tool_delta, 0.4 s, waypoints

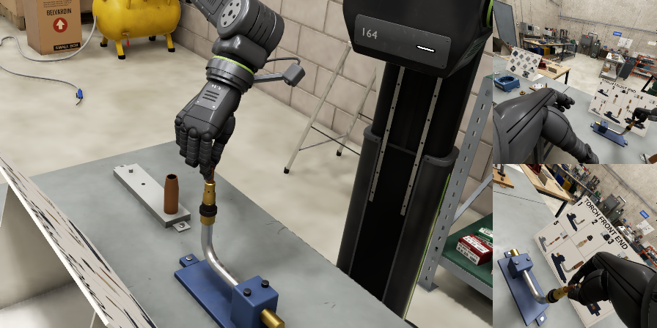R -16 378 638, 0 100 0, -52 0 -85, 0, tips 7 32 104, 15 45 105, 6 38 61, -8 33 55, -18 33 49. L 400 170 628, -75 63 18, 19 -6 98, 81, tips 13 10 103, 18 -89 104, 3 -89 105, -11 -90 102, -24 -88 86. Base. Camera 570, 4 49 87, 100 -9 0

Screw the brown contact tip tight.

R500499500500500500500t507504498i500496497m500500500r500500499l500500500 L501501500500500500500 B500500500
